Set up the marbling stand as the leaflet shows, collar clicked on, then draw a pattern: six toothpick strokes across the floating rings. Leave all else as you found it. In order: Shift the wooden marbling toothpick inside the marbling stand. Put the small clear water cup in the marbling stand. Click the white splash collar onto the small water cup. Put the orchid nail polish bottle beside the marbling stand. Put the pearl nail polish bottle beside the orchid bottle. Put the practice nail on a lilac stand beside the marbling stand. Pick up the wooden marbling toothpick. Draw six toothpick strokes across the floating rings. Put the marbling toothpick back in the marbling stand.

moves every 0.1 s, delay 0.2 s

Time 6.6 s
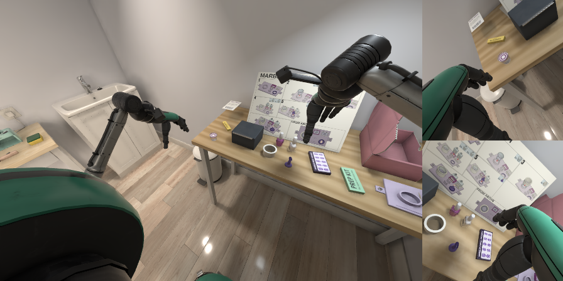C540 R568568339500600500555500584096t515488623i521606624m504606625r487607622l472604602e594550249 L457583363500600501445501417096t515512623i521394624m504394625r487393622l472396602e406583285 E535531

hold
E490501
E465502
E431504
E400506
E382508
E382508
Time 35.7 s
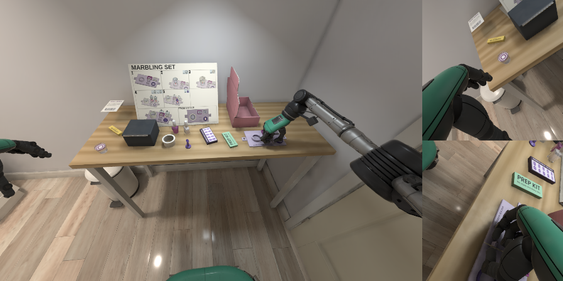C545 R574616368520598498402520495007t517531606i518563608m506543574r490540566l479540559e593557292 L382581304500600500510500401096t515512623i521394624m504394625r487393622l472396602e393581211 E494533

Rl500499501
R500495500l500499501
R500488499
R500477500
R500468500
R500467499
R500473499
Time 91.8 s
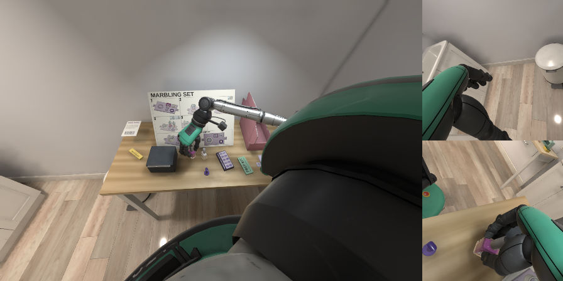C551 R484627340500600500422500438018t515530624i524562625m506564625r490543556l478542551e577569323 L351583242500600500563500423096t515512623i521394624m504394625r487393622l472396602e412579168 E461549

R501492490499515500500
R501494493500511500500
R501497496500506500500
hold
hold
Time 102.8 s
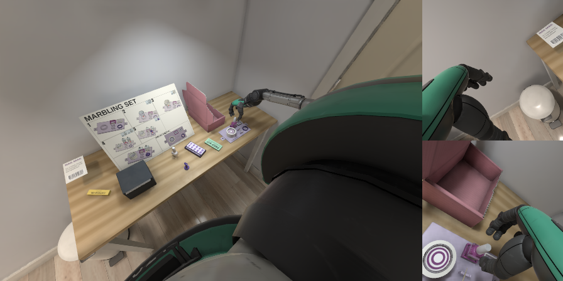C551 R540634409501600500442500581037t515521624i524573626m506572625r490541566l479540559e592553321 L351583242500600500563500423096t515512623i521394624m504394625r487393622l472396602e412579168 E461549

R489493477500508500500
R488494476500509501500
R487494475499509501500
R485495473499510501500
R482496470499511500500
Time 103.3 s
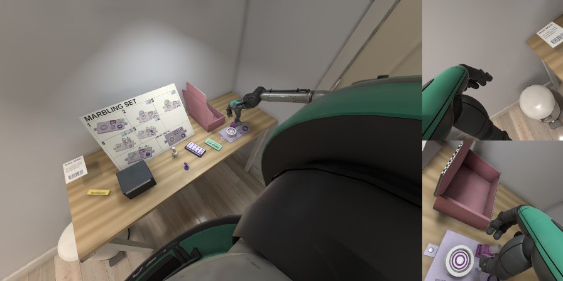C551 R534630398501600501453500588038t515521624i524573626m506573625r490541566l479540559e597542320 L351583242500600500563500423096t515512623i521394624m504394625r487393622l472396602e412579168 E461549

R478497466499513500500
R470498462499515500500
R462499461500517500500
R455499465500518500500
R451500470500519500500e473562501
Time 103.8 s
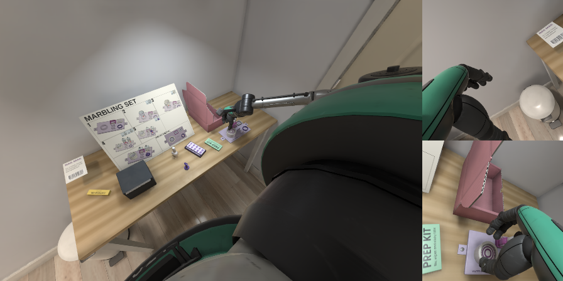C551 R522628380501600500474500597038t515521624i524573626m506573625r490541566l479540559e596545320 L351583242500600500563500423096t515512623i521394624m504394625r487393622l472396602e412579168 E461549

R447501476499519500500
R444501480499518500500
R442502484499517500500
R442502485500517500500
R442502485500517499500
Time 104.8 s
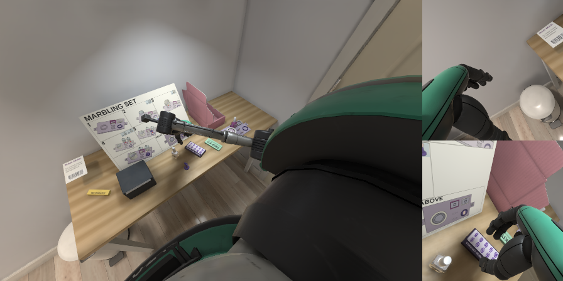C551 R467629358500600500537500593038t515520624i524573626m506573625r490541566l479540559e539586318 L351583242500600500563500423096t515512623i521394624m504394625r487393622l472396602e412579168 E461549

R496511497500502500500
hold
hold
hold
R497510499500498501500
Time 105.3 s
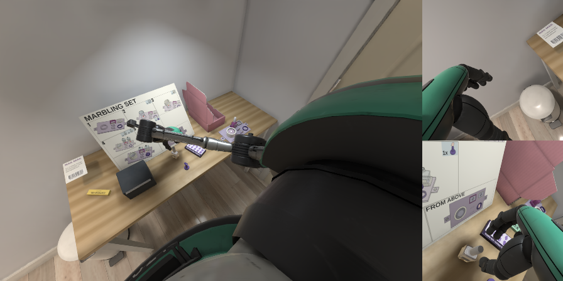C551 R460633355500600500544500590038t515520624i524573626m506573625r490541566l479540559e533587315 L351582242500600500563500423096t515512623i521394624m504394625r487393622l472396602e412579168 E461549

R495520498500496501500
R496529498
R499530499
R500529500
R500525500
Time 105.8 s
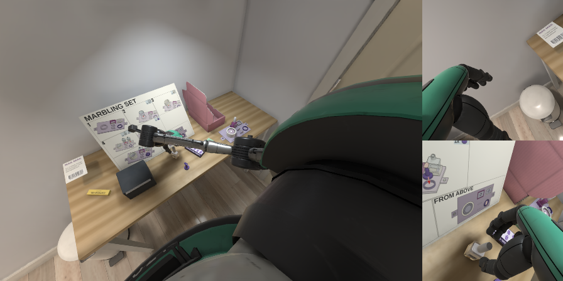C551 R459642354500600500541500591038t515520624i524573626m506573625r490541566l479540559e532589313 L351583242500600500563500423096t515512623i521394624m504394625r487393622l472396602e412579168 E461549

R500515500
R501505500
hold
Rt500504500i500496500m500497500
R500500500t500506500i500494500m500495500
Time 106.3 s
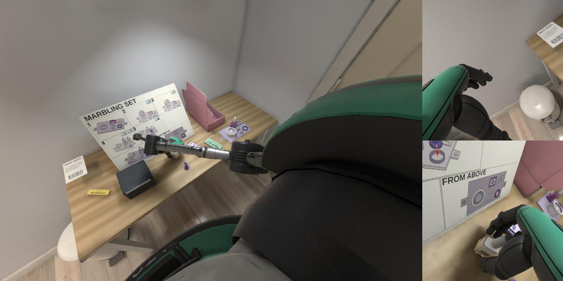C551 R459651354500600500541500591038t515520624i524573626m506573625r490541566l479540559e531590311 L351583242500600500563500423096t515512623i521394624m504394625r487393622l472396602e412579168 E461549

Ri500494500m500495500
Rt500505500i500494500m500495500
Rt500505500i500494500m500495500
Rt500505500i500494500m500495500
Rt500502500i500498500m500494500
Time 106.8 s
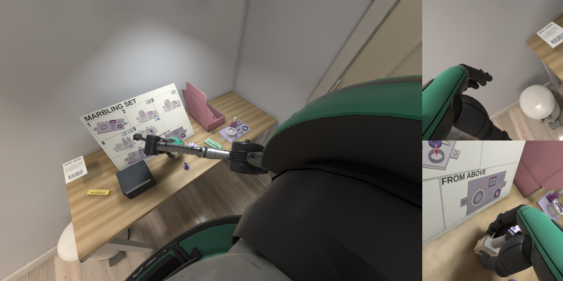C551 R459651354500600500541500591024t515527625i524565626m506567626r490541566l479540559e531590311 L351583242500600500563500423096t515512623i521394624m504394625r487393622l472396602e412579168 E461549

Rt501504499i500497499m500498499
Rt501511497i499494498m500496498r500500498l500500499
Rt502518494i499491497m499494496r500500497l500500497
Rt502518494m499493497
Rt502518495i498490497m499492497r500500497l501500498
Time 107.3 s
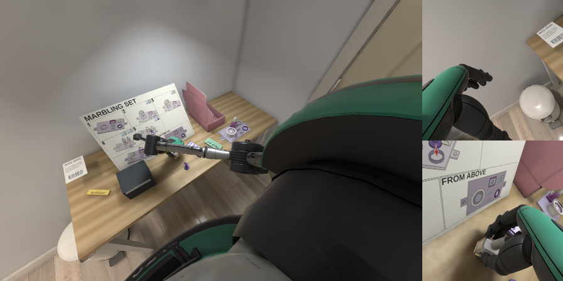C551 R459651354500600500541500591019t515529625i524563626m507564625r490541565l479540558e531590311 L351583242500600500563500423096t515512623i521394624m504394625r487393622l472396602e412579168 E461549

Rr500500497l501501498
Rl501501498
Rm500492497r500500497l500500498
Rl500500498
hold
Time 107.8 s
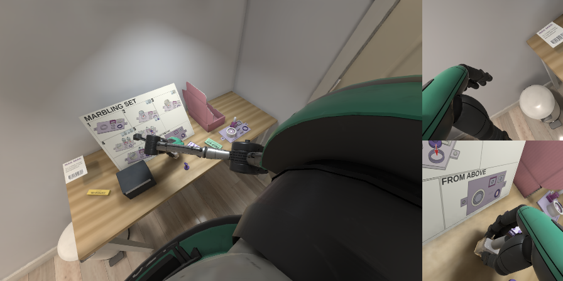C551 R459651354500600500541500591018t515530624i523563626m506563625r490540560l479540554e531590311 L351583242500600500563500423096t515512623i521394624m504394625r487393622l472396602e412579168 E461549

R500498500r500501498l500501498
R500489500
R503479501500499500500e506496508
R517480506500496500500t501517495r499501499l500501499e523495512
R534486512500492500500
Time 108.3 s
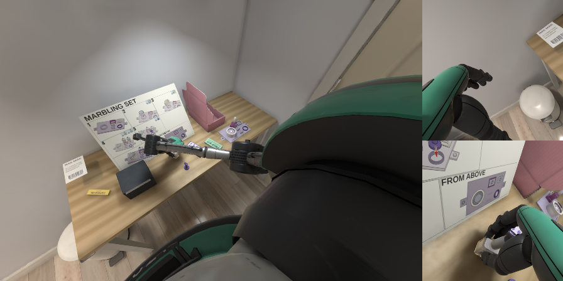C551 R459648354499600500541500591018t515530624i523563626m506563625r490541557l479541552e533590312 L351583242500600500563500423096t515512623i521394624m504394625r487393622l472396602e412579168 E461549

R547489516500489500500
R552488517500487500500r500501499
R554485517500487500500
R553483516500487500500
R551481517500486500500e559464508
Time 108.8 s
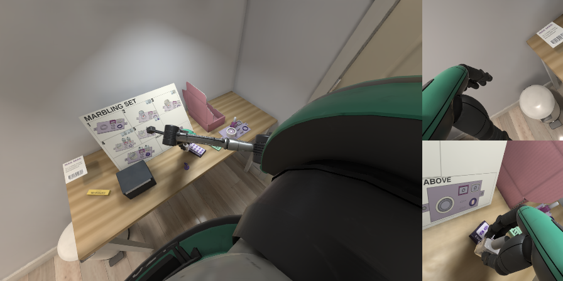C551 R479640361499600500524500597018t514530624i523563626m506563625r490542556l478542551e560585318 L351582242500600500563500423096t515512623i521394624m504394625r487393622l472396602e412579168 E461549

R550480518500486499500
R550480520500486499500
R550481522499486500500
R550482524499486500500
R549484527500486500500
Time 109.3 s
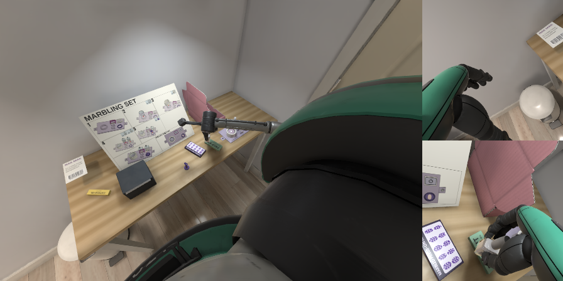C551 R505631371500600500500500600018t514530624i523562626m506563625r490543556l478542551e588562320 L351583242500600500563500423096t515512623i521394624m504394625r487393622l472396602e412579168 E461549

R548488529500486500500
R547492531500486501500
R546496532500487501500
R543499532500487500500
R537502529500489500500
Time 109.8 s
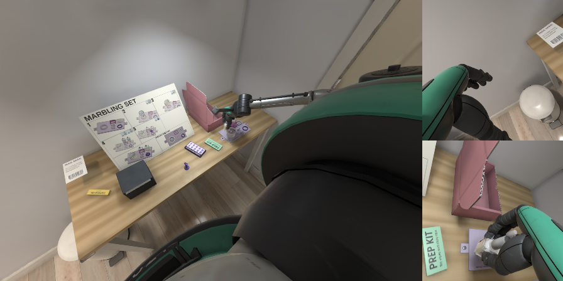C551 R530626385500600500474500597018t514530624i523562626m506563625r490543556l478542551e598533320 L351583242500600500563500423096t515512623i521394624m504394625r487393622l472396602e412579168 E461549

R530504525501490500500
R524505520501492500500
R519506517501493500500
R515506515500494500500
R513507515500495500500
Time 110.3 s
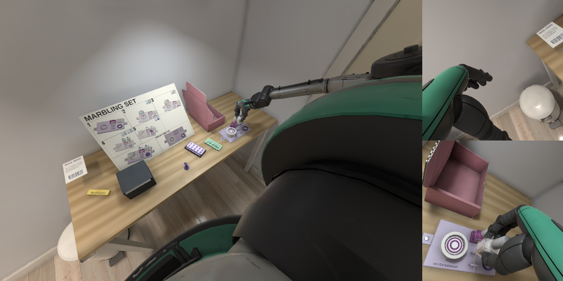C551 R546628398500600500457500590018t514530624i523562626m506563625r490543556l478542551e598532320 L351582242500600500563500423096t515512623i521394624m504394625r487393622l472396602e412579168 E461549

R513507515500495500500
R512508517501494500500
R510511520501493499500
R506514522501492499500
R497517526500493500500
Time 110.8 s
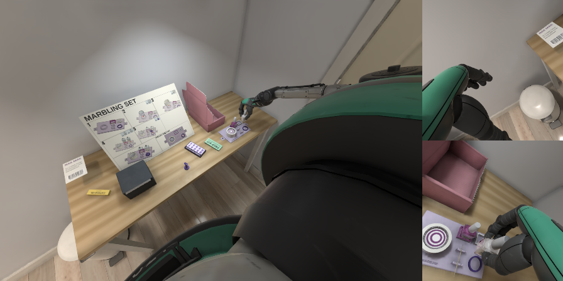C551 R553632407500600500448500586018t514530624i523562626m506563625r490543556l478542551e596545320 L351582242500600500563500423096t515512623i521394624m504394625r487393622l472396602e412579168 E461549

R489519527500494500500
R488521518500496500500
R493521507
R499514501
R501505500501500499500
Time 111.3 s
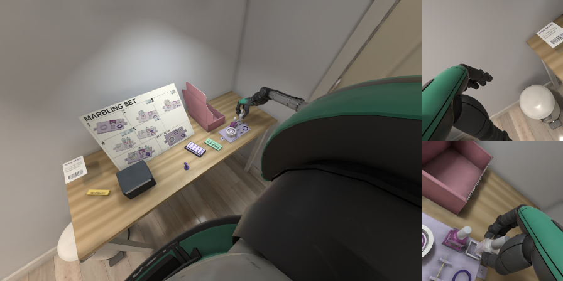C551 R550641418499600499440500580018t514530624i523562626m506563625r490543556l478542551e582564323 L351583242500600500563500423096t515512623i521394624m504394625r487393622l472396602e412579168 E461549

hold
hold
R501500500501500504500
R502501500501500508500
R502501500501500510500
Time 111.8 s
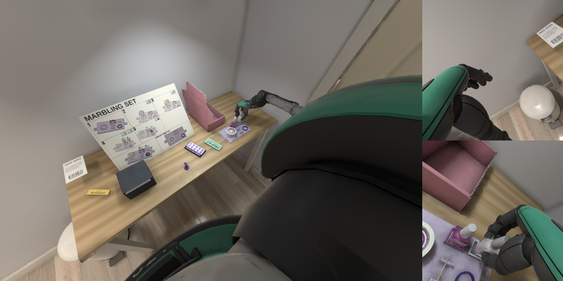C551 R550644418500600500440500580018t514530624i523562626m506563625r490543556l478542551e581565323 L351582242500600500563500423096t515512623i521394624m504394625r487393622l472396602e412579168 E461549

R503501500502500511500
R505502499503500515500
R506504498503500516500
R504505498502500511500
R501506499501500505500
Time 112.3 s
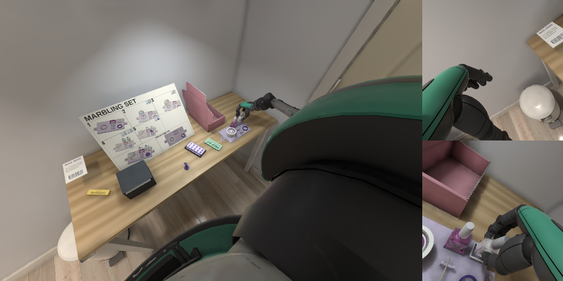C551 R551644418478597503442484580018t514530624i523562626m506563625r490543556l478542551e578571322 L351582242500600500563500423096t515512623i521394624m504394625r487393622l472396602e412579168 E461549

R501504500
R503502500
R503499500500500499500
R503500499499500497500
R500500500498500491500
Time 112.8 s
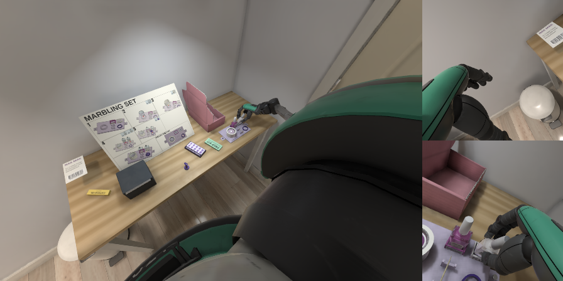C551 R552647418471596505443479579018t514530624i523562626m506563625r490543556l478542551e575572323 L351583242500600500563500423096t515512623i521394624m504394625r487393622l472396602e412579168 E461549

R496501501497500486500
R494503501496500484500
R494505501496500485500
R495505501497500488500e497492507
R496505501498500492500e497494505
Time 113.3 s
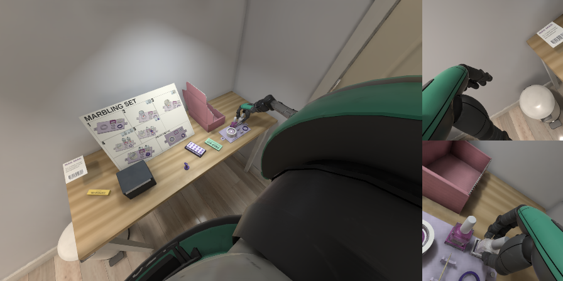C551 R551647418490599500440493580018t514530624i523563626m506564625r490543556l478542551e577569324 L351583242500600500563500423096t515512623i521394624m504394625r487393622l472396602e412579168 E461549

R498503500e497498503
R499503499e497501501
hold
hold
hold
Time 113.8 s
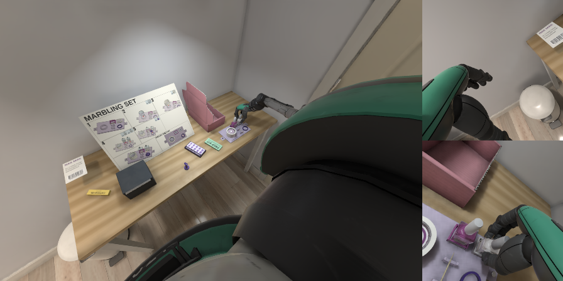C551 R550650418499600498440501580018t514530624i523562626m506564625r490543556l478542551e575568325 L351583242500600500563500423096t515512623i521394624m504394625r487393622l472396602e412579168 E461549

hold
Rt501509498i500495499m500496499
Rt500501500i500500501m500499500
Rt500499500i500501500m500501500
R500501500t500499500i499501500m500502500
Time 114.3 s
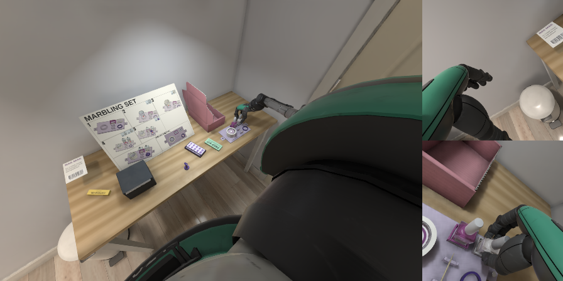C551 R550650418499600498440501580019t514530625i524563626m506564626r490543556l478542551e575568325 L351583242500600500563500423096t515512623i521394624m504394625r487393622l472396602e412579168 E461549

Rt500498499i500502499m500502499
Rt500497500i500503500m500503500
Rt501494500i500507499m500506500r500500503l501498502
Rm500504500r500499504l500499503
Rt501497500i500503500r500497504l501498506
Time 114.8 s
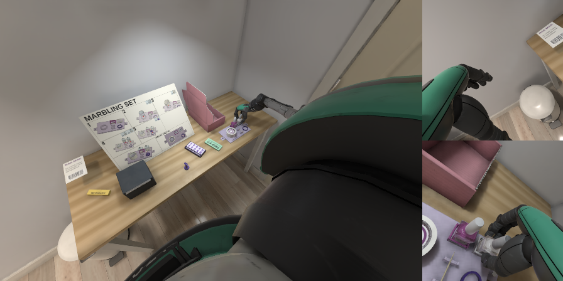C551 R550650418499600498440501580026t514526624i523567626m506568625r490543556l478542551e575568325 L351583242500600500563500423096t515512623i521394624m504394625r487393622l472396602e412579168 E461549

Rr500499505l500499504
hold
Rr500500504l500500502
Rr500500502
Rr500500502l500500502
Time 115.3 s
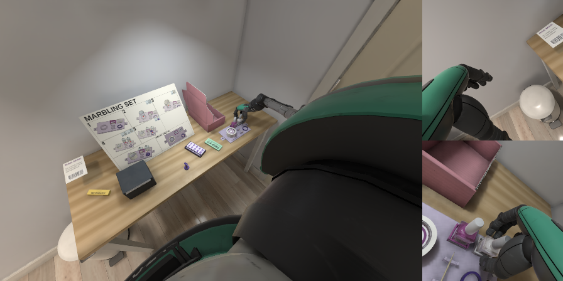C551 R550650418499600498440501580033t515522624i523571626m506571625r490541563l478540557e575568325 L351583242500600500563500423096t515512623i521394624m504394625r487393622l472396602e412579168 E461549

hold
R500494500
R500485500l501499501
R501476500
R501471500
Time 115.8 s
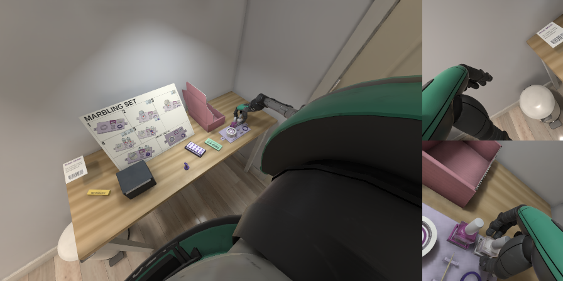C551 R550648418499600498440501580034t515522624i523571626m506571625r490541566l478540559e577567325 L351583242500600500563500423096t515512623i521394624m504394625r487393622l472396602e412579168 E461549

R500466500
R500461500
R500462500
R500469500
R500480500
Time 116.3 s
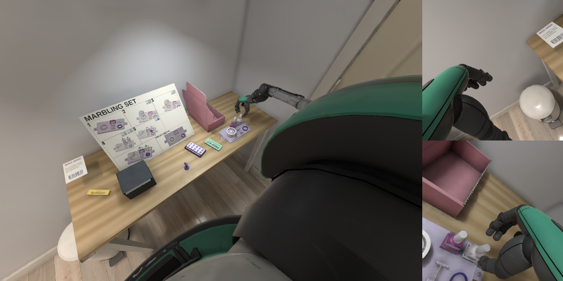C551 R550632418499600498440501580034t515522624i523571626m506571625r490541566l479539560e587557324 L351583242500600500563500423096t515512623i521394624m504394625r487393622l472396602e412579168 E461549

R500490500
hold
hold
hold
Rt500499500i500502500
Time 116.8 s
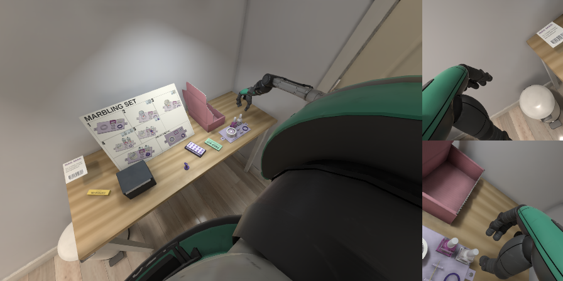C551 R550625418499600498440501580034t515522624i523571626m506571625r490541566l479539560e589554324 L351583242500600500563500423096t515512623i521394624m504394625r487393622l472396602e412579168 E461549

Rt500492501i499510501m499492496
Rt500480501i496523501m499481479
Rt500471500i494528499m500474460
Rt500474497i494523496m501483461
Ri495512497m501494477
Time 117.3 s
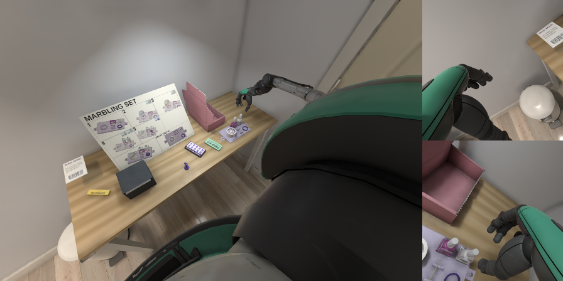C551 R550625418499600498440501580048t515509626i521589627m505555610r490541566l479539560e589554324 L351583242500600500563500423096t515512623i521394624m504394625r487393622l472396602e412579168 E461549

Rm501498491
Rt500498500m500500494
Ri500501500
hold
R498500498t500509502i500490502
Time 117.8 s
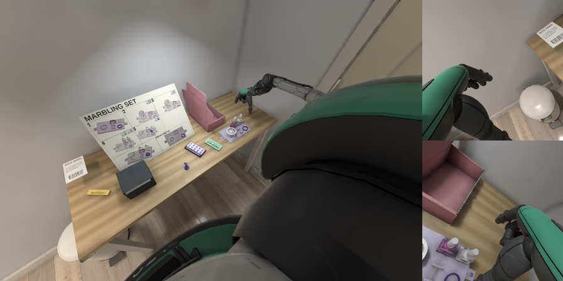C551 R550625418499600498440501580072t515487623i515606624m506543576r490541566l479539560e589554324 L351583242500600500563500423096t515512623i521394624m504394625r487393622l472396602e412579168 E461549

R493501489t500512502i500488502
R487503477501499500500t500512501i500487501
R481505464501497500500t500511500i500488500
R476507454500496500500t500509500i500489500
R474507450500496500500t500510500i500489500
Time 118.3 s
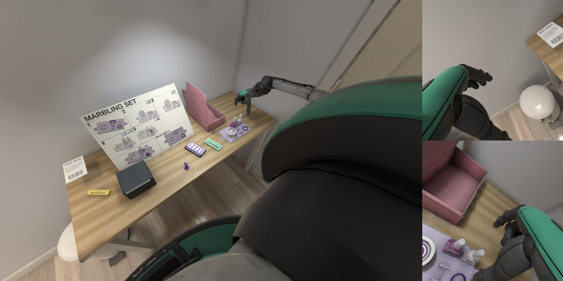C551 R546626412499600499439500579052t515501625i515591626m506544574r490541566l479539560e594547321 L351583242500600500563500423096t515512623i521394624m504394625r487393622l472396602e412579168 E461549

R473507451500497500500t500510500i500489500
R474507455499497500500t500509500i500488500
R474507459499497500500t500509500i500493500
R472507461499497500500t500508500i500494500
R469506461500497500500t500502500i500498500
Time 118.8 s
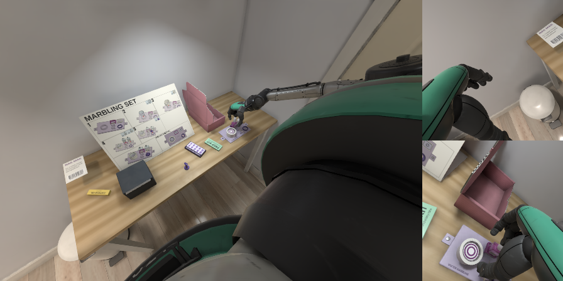C551 R534629388500600499434501575028t515515625i515573626m506543574r490541566l479539560e598532320 L351583242500600500563500423096t515512623i521394624m504394625r487393622l472396602e412579168 E461549

R465507460500497500500t501510498i501486497m500500499r500500499l500501499
R461507460500497500500t500503500i500498500m500501500r500500501l500501500
R457507461500496500500t500507499i500494499m500501500r500499500
R455507463500496500500t500500501i499505501m500500501r500500501
R453507465500496500500l500499500e490543499
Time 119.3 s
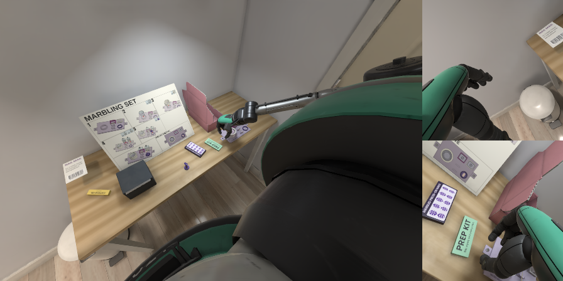C551 R516633367500600500430501572014t515525624i516565625m506544574r490540566l479540559e597540320 L351583242500600500563500423096t515512623i521394624m504394625r487393622l472396602e412579168 E461549

R452506467500496500500t500499500
R451506468500496500500
R452507468500497500500
R453508468500497500500
R458509470500496500500
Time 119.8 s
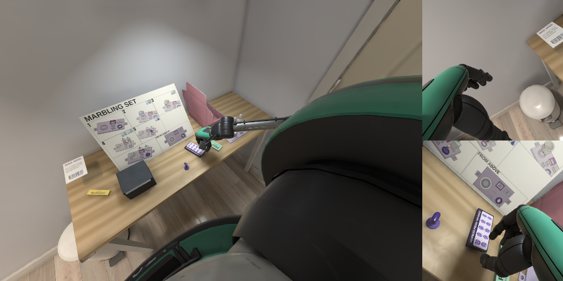C551 R492636349500600500425501567015t515526624i515568625m506544575r490540566l478539560e589564318 L351583242500600500563500423096t515512623i521394624m504394625r487393622l472396602e412579168 E461549

R472513479
R486516489
R496511496
hold
hold
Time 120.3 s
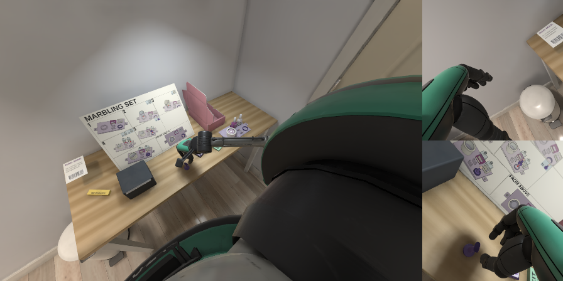C551 R477642339501600500423501564015t515526624i515568625m506544575r490540566l478539560e579578315 L351583242500600500563500423096t515512623i521394624m504394625r487393622l472396602e412579168 E461549

hold
R499510498
R498519497
R499525497
R500522499
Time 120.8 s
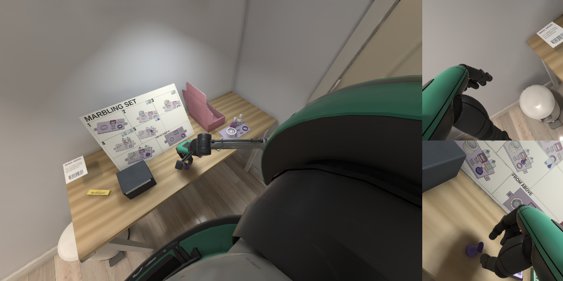C551 R476645338500600500423500564015t515526624i515568625m506544575r490540566l478539560e578579314 L351583242500600500563500423096t515512623i521394624m504394625r487393622l472396602e412579168 E461549

R501515500
hold
hold
Rt500503500i500497500
Rt500505500i500495500
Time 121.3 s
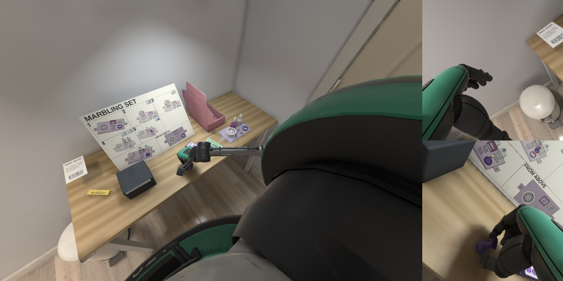C551 R476653338500600500423500564015t515526624i515568625m506544575r490540566l478539560e577582312 L351583242500600500563500423096t515512623i521394624m504394625r487393622l472396602e412579168 E461549

Rt500505500i500495500
Rt500504500i501495500
Rt500504500i501495500
Rt500504500i501495500
Rt500504500i500495500
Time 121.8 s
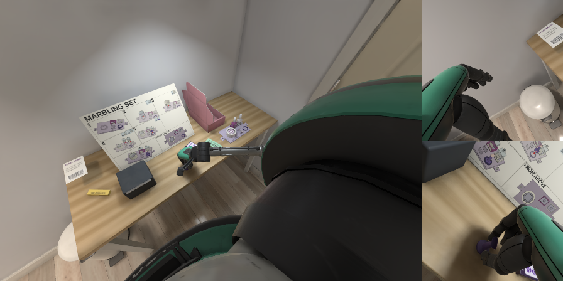C551 R476653338500600500423500564006t515531624i516562626m506544575r490540566l478539560e577582312 L351583242500600500563500423096t515512623i521394624m504394625r487393622l472396602e412579168 E461549

Rt500504500i500495500
Rt499504500i500495500
Rt500502499i501497499m500500499
Rt500507498i501493497m500500497r500500498l501501498
Rt501510496i502490495r500500497
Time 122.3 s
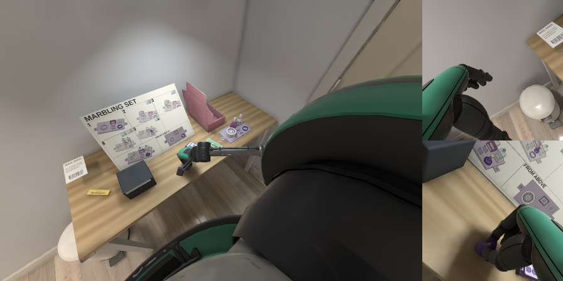C551 R476653338500600500423500564000t515535625i516557626m506544575r490540566l478539560e577582313 L351583242500600500563500423096t515512623i521394624m504394625r487393622l472396602e412579168 E461549

Ri501491497m500500497r500500497l501501497
Rt501510497i501490497m500500497r500500497
Rm500500497r500500497l500500498
Ri502490496m500500497r500500497l500500498
Rm500500497r500500497l500500498
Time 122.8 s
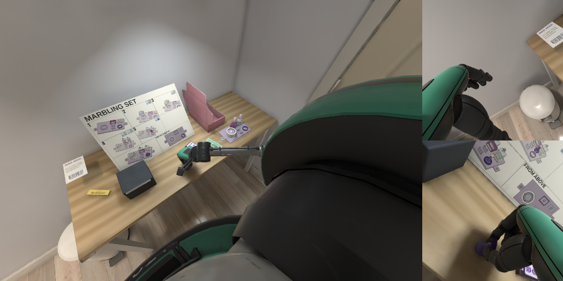C551 R476653338500600500423500564000t515536624i516555626m506544570r490540562l479540556e577582313 L351583242500600500563500423096t515512623i521394624m504394625r487393622l472396602e412579168 E461549

hold
Ri501491497m500500497r500501497l500501498
R500498500
R500489499t502510497m500500497r500501498l500501498
R502480502
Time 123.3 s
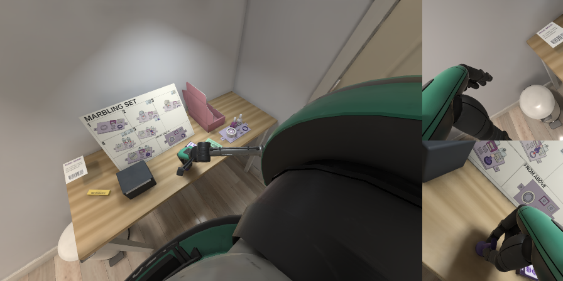C551 R476653338500600500423500564000t515536624i516556625m506544566r490541558l479541553e577582313 L351583242500600500563500423096t515512623i521394624m504394625r487393622l472396602e412579168 E461549

R514480511m500501498r499501499l500501499e514480510
R528486522500501500500e523471511
R539491529500503500500
R544492532500504501500t501510497r500501499
R546491535500505501500
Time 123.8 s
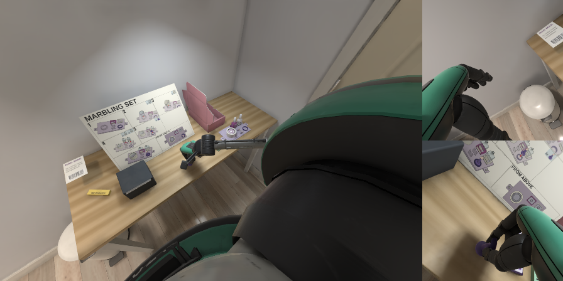C551 R484645343500600500424500565000t516536624i516556625m506545563r490542557l478542551e585571317 L351583242500600500563500423096t515512623i521394624m504394625r487393622l472396602e412579168 E461549

R545490535500505500500
R544489534500506499500
R544488534500506500500
R543488536500506500500
R543488537500505500500
